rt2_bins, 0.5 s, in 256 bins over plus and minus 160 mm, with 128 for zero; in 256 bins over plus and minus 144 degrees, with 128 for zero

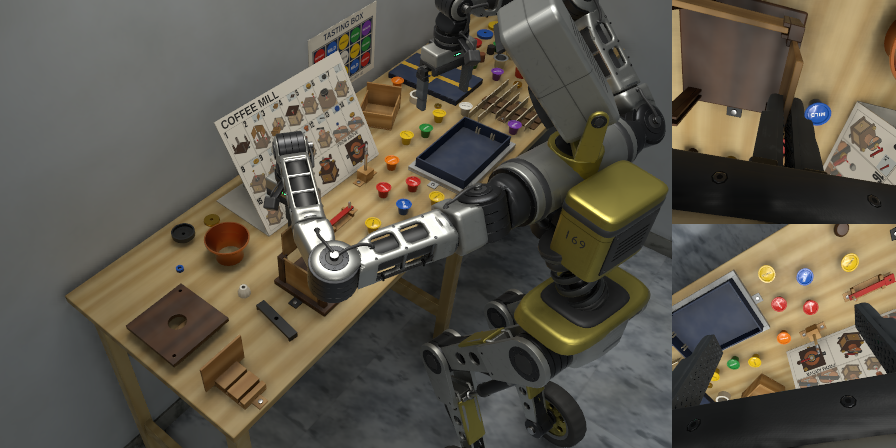R 335 63 355, 0 0 -100, 0 100 0, 110. L 372 423 144, 0 0 -100, 97 25 0, 4. Base. Camera -500 945 1140, 58 -42 -70, -59 -81 0

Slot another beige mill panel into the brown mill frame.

0 128 128 128 128 128 128 0 128 128 84 128 128 128 255 128 128 128
